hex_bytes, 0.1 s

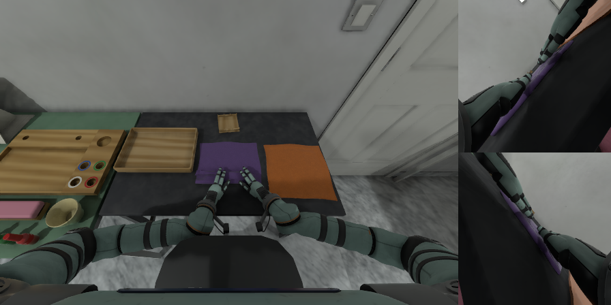R 86 629 248, -19 92 36, -42 -40 81, 25, tips 47 87 63, 22 120 82, 3 129 86. L -42 630 241, 8 91 40, -19 41 -89, 25, tips 47 -87 63, 22 -120 82, 4 -129 86. Base. Head 0 50. Camera 1385, 0 83 56, 100 0 0

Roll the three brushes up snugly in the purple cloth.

7B787085B800800800B028008008008008008008008008007E2780862800800800B11800800800800800800800800800800800800800800
